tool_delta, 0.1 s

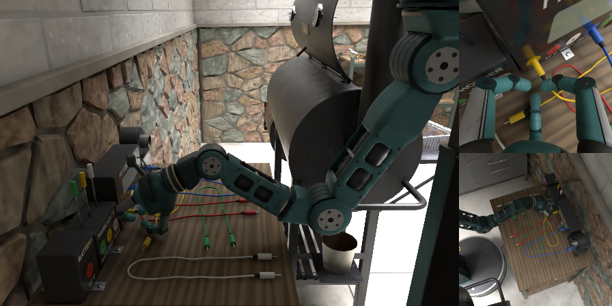R -219 446 709, -53 78 33, 78 31 54, 17, tips 0 -17 136, 14 8 135, -15 9 136. Base. Camera 1354, -1 37 93, 100 2 0

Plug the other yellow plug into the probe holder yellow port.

R493506507499499500499t500500500i500500502m500500500 B500500500
